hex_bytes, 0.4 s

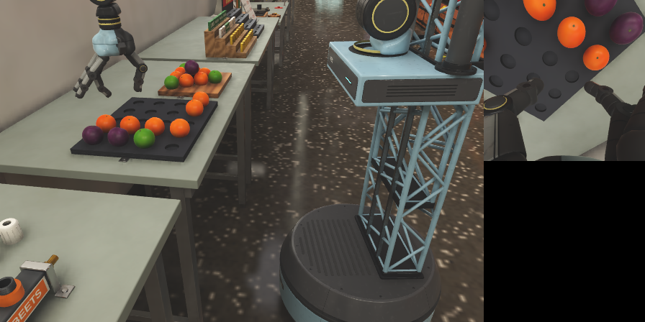R -373 367 1079, 0 100 0, -88 0 -48, 68, tips 0 -47 176, 30 124 157, 0 44 178, -30 123 158. Camera 1318, -1 51 86, 100 2 0

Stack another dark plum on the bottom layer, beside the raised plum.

B19C0589580B8047C08E0800800800800800800800800800800800800
